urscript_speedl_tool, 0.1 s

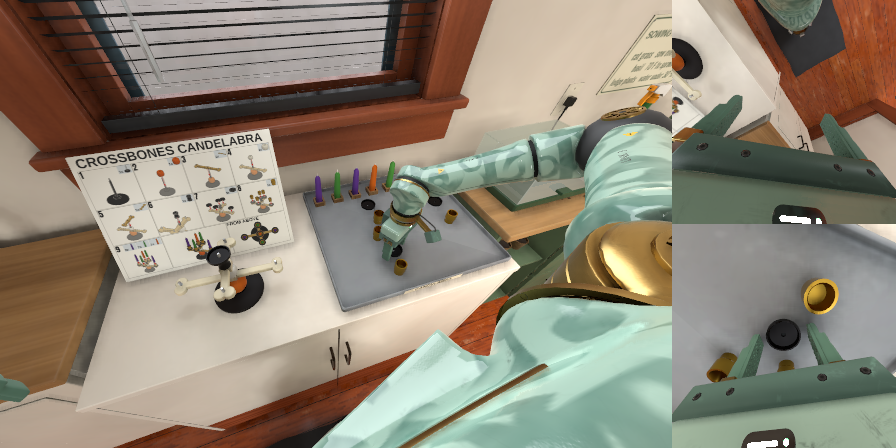R 156 532 397, -1 100 0, -67 0 -74, 62. L -348 290 -12, 0 100 0, -45 0 -89, 110. Base. Head -37 48. Camera 552, 0 74 67, 100 0 0

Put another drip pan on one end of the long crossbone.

speedl(in_tool([-0.003, 0.000, 0.006, 0.00, 0.00, 0.00]), a=5) # right
rq_move(165) # right
speedl(in_tool([0.000, 0.000, 0.000, 0.00, 0.00, 0.00]), a=5) # left
rq_move(0) # left
set_base([0.000, 0.000, 0.00])
set_head([0.00, 0.00])
